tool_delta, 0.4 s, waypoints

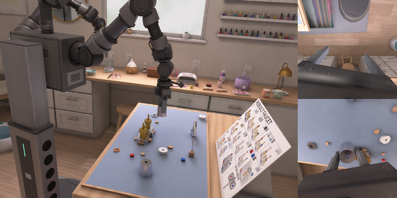R 96 471 1090, 0 100 0, 20 0 -98, 47. L -326 319 1624, 0 100 0, -90 0 44, 110. Base. Camera 619, 2 36 93, 100 -6 0

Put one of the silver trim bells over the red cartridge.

R444493483500500434489 L500500500 B500500500
